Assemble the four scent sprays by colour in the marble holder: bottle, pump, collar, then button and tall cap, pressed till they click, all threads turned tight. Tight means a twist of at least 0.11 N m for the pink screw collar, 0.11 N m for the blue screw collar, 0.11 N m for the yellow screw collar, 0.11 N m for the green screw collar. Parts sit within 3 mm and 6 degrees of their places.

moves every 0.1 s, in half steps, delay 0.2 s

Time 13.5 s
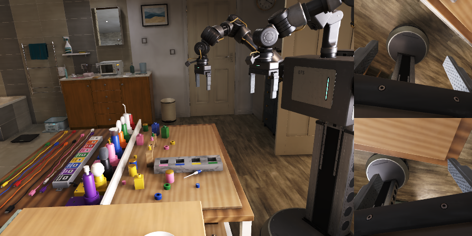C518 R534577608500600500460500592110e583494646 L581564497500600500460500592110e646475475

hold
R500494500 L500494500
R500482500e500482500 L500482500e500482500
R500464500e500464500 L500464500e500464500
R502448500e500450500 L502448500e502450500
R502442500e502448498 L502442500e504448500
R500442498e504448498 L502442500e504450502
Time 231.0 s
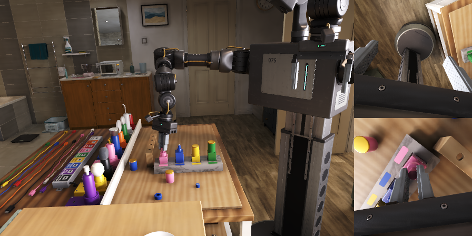C518 R478624510487598485425500566014e483531575 L594545422500600500420500560110e655465403

hold
hold
R500496498
R502476496502498500500
R504458486502494498520
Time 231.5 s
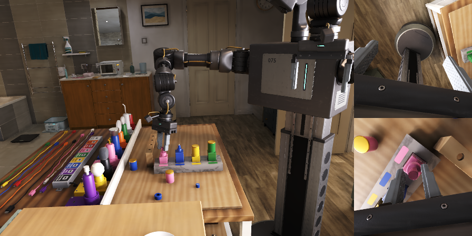C518 R478624509487598485425501566027e483531575 L594545422500600500420500560110e655465403

R513460452506486494500e498468446
R524478417510480492500e497474398
R531494391514476490500e502480360
R531508387516474490500e510494356
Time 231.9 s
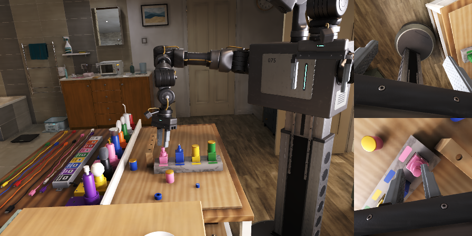C518 R479619508488598485424501565027e483528573 L594545422500600500420500560110e655465402

R525534405514474490500e516516368
R520560433514476492500e517534390
R511574466510482494500e514544424
R504568486506486496500
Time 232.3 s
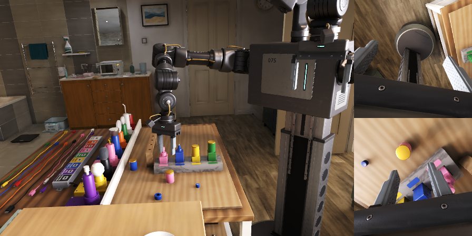C518 R485619486497600495413500550047e484526546 L594545421500600500420500560110e655465403

R500544498
hold
R500502500
hold
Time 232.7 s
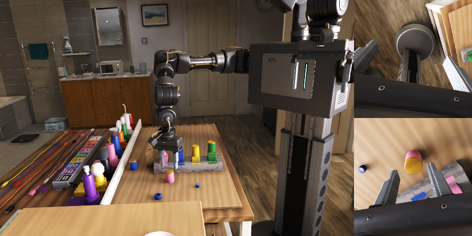C518 R486631482501600500409501541047e486534536 L594545422500600500420500560110e655465402

hold
R500524502502500502500
R500548502
R500558502
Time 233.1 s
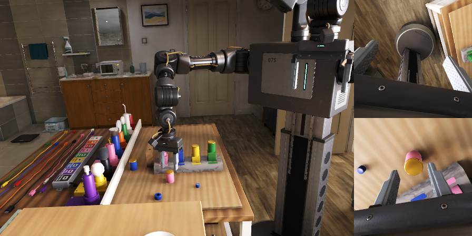C518 R486632482501600500409501541047e486534536 L594545422500600500420500560110e655465402

R498548500
R500528500
hold
hold
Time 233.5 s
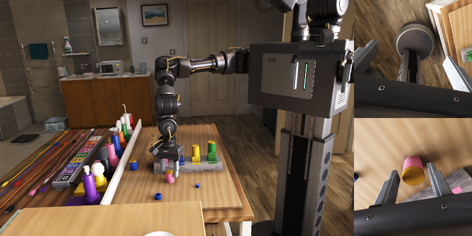C518 R486641482500600501409500541047e487540534 L594545421500600500420500560110e655465402

R500500500500500500460
R500500500500500500460
R500500500500500500460
hold
hold
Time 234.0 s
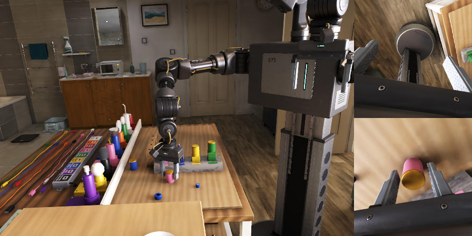C518 R486642482500600501409500541047e487541534 L594545422500600500420500560110e655465402

hold
R500500500500500500462
hold
hold
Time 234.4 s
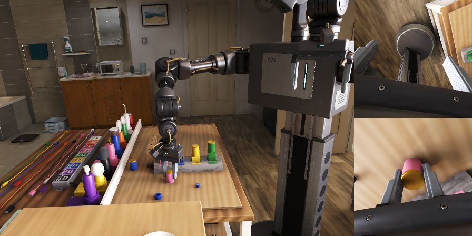C518 R486642482500600501409500541033e487541534 L594545422500600500420500560110e655465402

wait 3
R500482502500498500500
R500460504500494500500
R498432512500488500500e493444520
R493416526500484500500
R489414550500482500500
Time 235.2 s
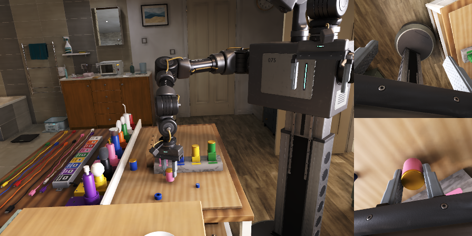C518 R486640482500600500409500540033e486539535 L594545422500600500420500560110e655465402

R482422570500482500500
R480430581500480500500
R478432583500480498500
R480434585502480498500
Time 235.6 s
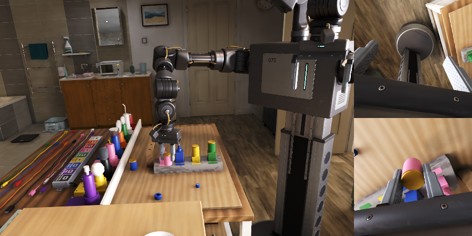C518 R485625488499600500405499531033e484527545 L594545421500600500420500560110e655465402

R482444580502482500500
R486480560502486500500
R491516534500492500500e499504528
R496528514500496500500
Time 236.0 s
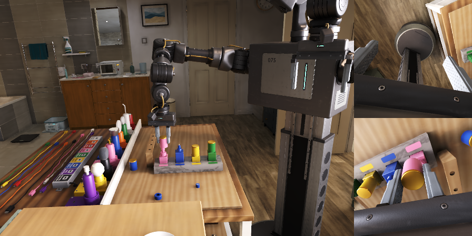C518 R480611506500600500401500517033e484520562 L594545422500600500420500560110e655465402

hold
hold
hold
hold
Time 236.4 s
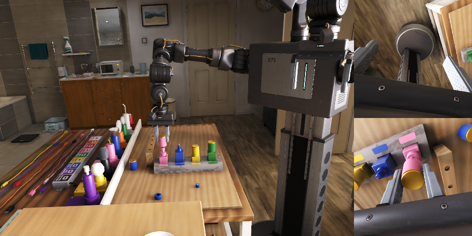C518 R479614510500600500401500513033e483520566 L593545422500600500420500560110e655465402

hold
R498516500
R498534498
R498550500
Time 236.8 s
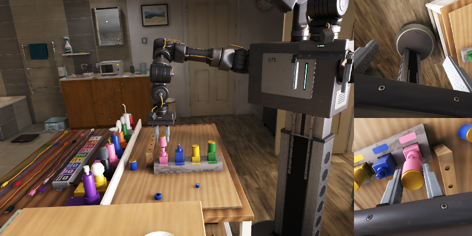C518 R479614510499600500401499513033e483520566 L594545422500600500420500560110e655465402

R500552498
R500546500
R500534500
hold
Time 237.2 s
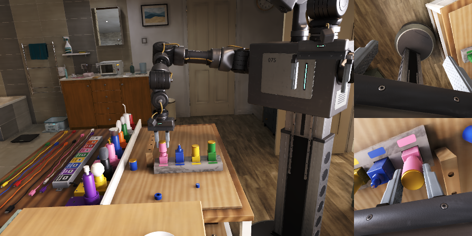C518 R479622510500600500401500513033e483525564 L594545422500600500420500560110e655465402

hold
R500504500
R500504500500500498500
hold
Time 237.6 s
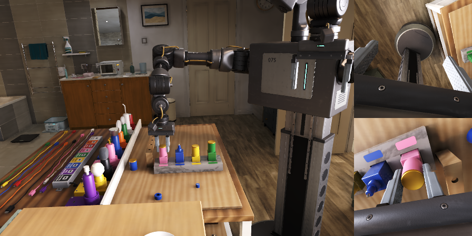C518 R479626510499600500401499513033e482528564 L594545422500600500420500560110e655465402

hold
hold
R500512500
R500520500
R500526500
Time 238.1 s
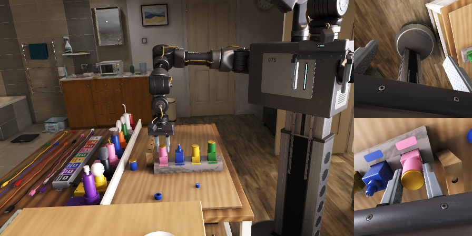C518 R479626510500600500401500513033e482528564 L594545422500600500420500560110e655465402

R500532500
hold
hold
hold
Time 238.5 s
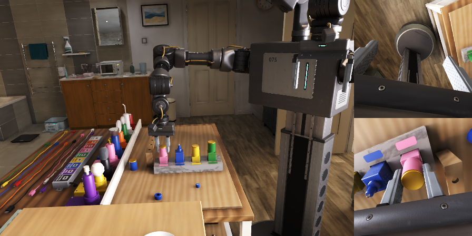C518 R479626510499600500401499513033e482529563 L595544422500600500420500560110e655465402

R500516500
R500504500
R500502500
R500500500500500500513
hold
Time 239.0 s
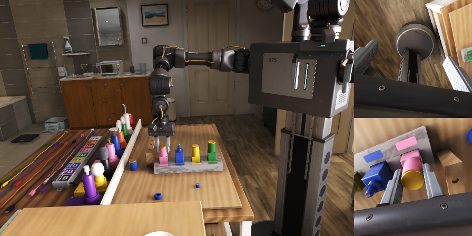C518 R479626510500600500401500513033e482529563 L594545422500600500420500560110e655465402

R500500500500500500500
hold
R500496500
R500474500e502480504
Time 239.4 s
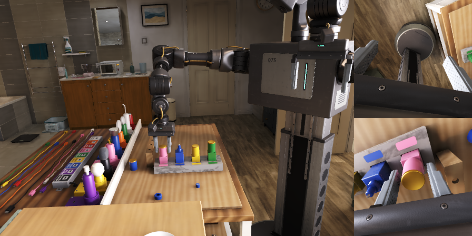C518 R479626510500600500401500513046e482528563 L594545422500600500420500560110e655465402

R500450494500498500495e504464502
R499440468500488500500e507456474
R498454438500476500500
R495490406500468500500
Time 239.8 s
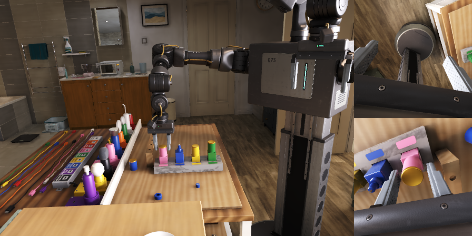C518 R478623510500600500401500513046e483525564 L593545422500600500420500560110e655465402

R493526392500466500500
R493548384500466500500
R493552384500466500500
R493552384500466500500
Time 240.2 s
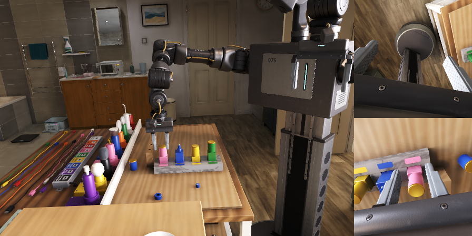C518 R478618495500600500400500495041e484523550 L594545422500600500420500560110e655465403

R495552384500466502500
R493552384498466502500
R493552388498466502500
R493552410498474502500
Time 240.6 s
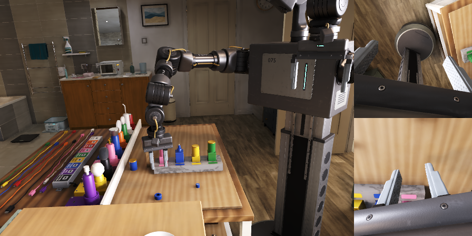C518 R477627476501600501403501475041e490531525 L594545422500600500420500560110e655465403

R496548436500482502500
R497532468
hold
R498502498
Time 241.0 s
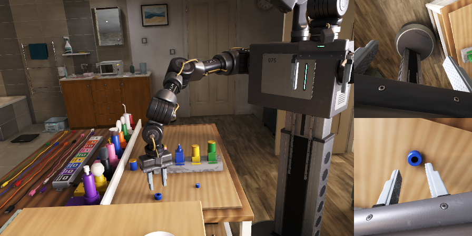C518 R475638455500600500410501456041e502541505 L594545421500600500420500560110e655465403

R500500500498500500500
R500500500
hold
hold
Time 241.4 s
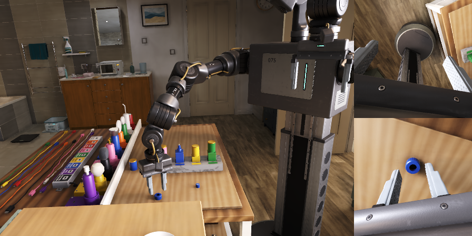C518 R475640453500600500411500455041e504544503 L594545422500600500420500560110e655465403

R500514500
R500528500
R500536502e510540492
R500530502e508536492
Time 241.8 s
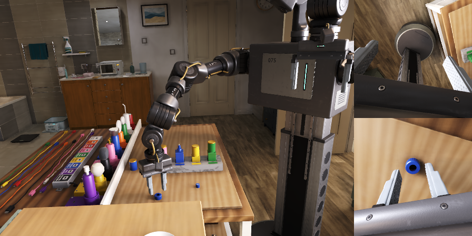C518 R475640453500600500411500455041e504544503 L594545422500600500420500560110e655465402

R500518502
hold
hold
R500500500500500500460
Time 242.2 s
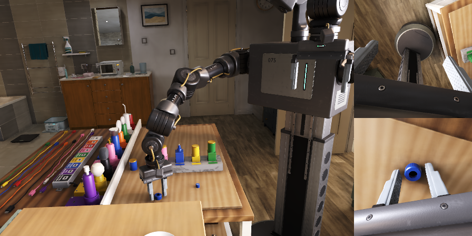C518 R475646454500600500411500455041e506550502 L594545421500600500420500560110e655465402

hold
hold
hold
hold
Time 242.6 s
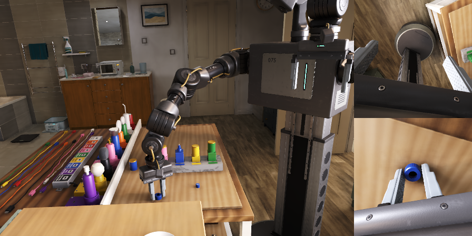C518 R475646454500600500411500455030e506550502 L594545422500600500420500560110e655465402

hold
R502484508500496500500
R507466518500490500500
R515450544500484500500
R526444569500478500500
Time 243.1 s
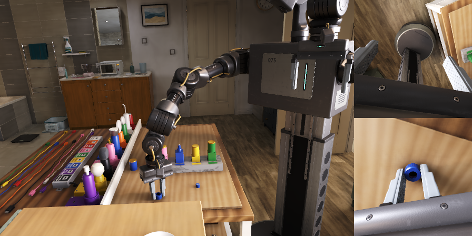C518 R475644454500600500412500453026e505550502 L594545421500600500420500560110e655465402

R532442587500474500500
R535442591500472500500
R537444593500472498500
R537444593502474498500e467444593
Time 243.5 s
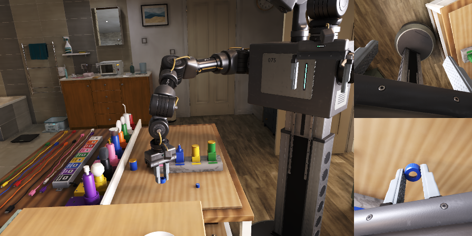C518 R480634467499600500419499441026e493538518 L594545422500600500420500560110e655465402

R535444595502472498500e475444589
R535444595502472498500
R535444595502472498500
R535446595500474498500
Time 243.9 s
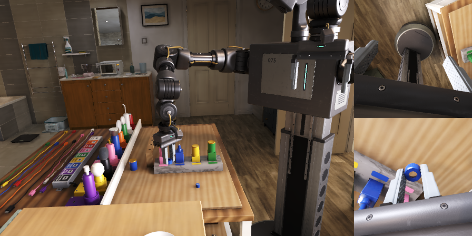C518 R487624484499600500431499427026e486527536 L594545421500600500420500560110e655465402

R535450595500472498500
R535458591502474498500
R528486571502480500500
R519516547502488500500
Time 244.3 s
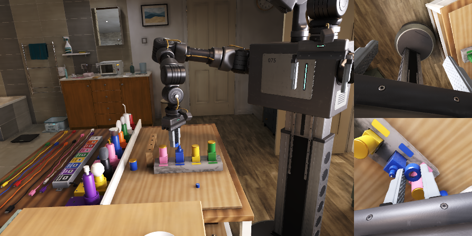C518 R494614502500600499445499416026e484520555 L594545422500600500420500560110e655465402

R509524522502494500500
hold
R500502500
hold
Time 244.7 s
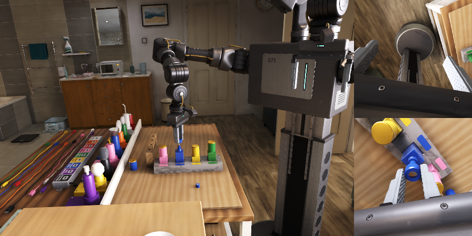C518 R497615510499600500452500412026e484520563 L594545422500600500420500560110e655465402

hold
hold
R498500500500480498500e502492496
R498502500500462498500
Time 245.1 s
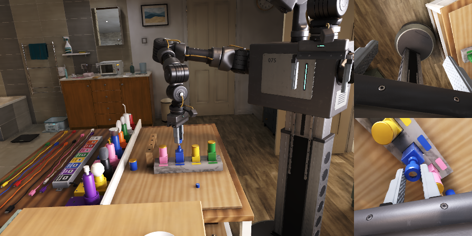C518 R497615510499600500452500412026e484520563 L594545422500600500420500560110e655465403

R498512500500456500500
R500524500500464500500
R500530500500468500500
R500532500500470500500
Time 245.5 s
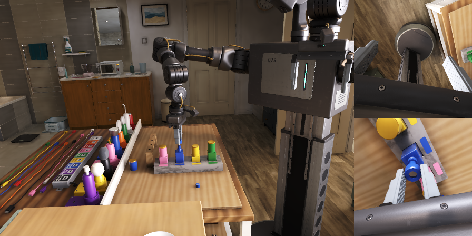C518 R497616510500600500469500405026e484519563 L594545422500600500420500560110e655465402

R500528500500472500500
R500524500500476500500
R500514500
R500508500498502500500
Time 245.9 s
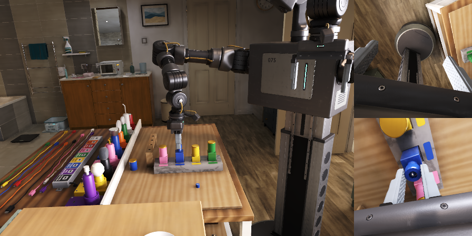C518 R497622510500600500491500400026e483523561 L594545422500600500420500560110e655465402

R500504500500544500500
R500504500500588500500e500504500
R500504500500618500500
R500504500500626500500
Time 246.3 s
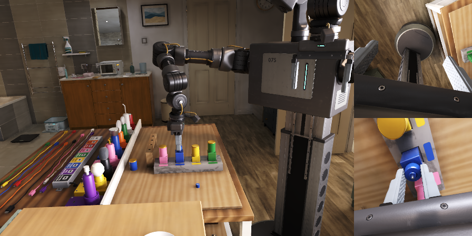C518 R497623510500600500479500402026e483524561 L594545422500600500420500560110e655465402

R500504500500628500500
R500504500498628500500e498510508
R500504500498628500500
R498504500498626500500
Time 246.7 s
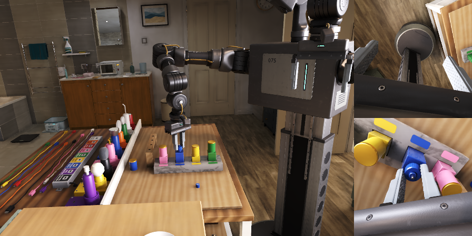C518 R497623510500600500415500447026e483526562 L594545422500600500420500560110e655465403

R498504500500628500500e498510506
R498504500500628500500
R498504500500626500500
R498504500500618500500e500510500
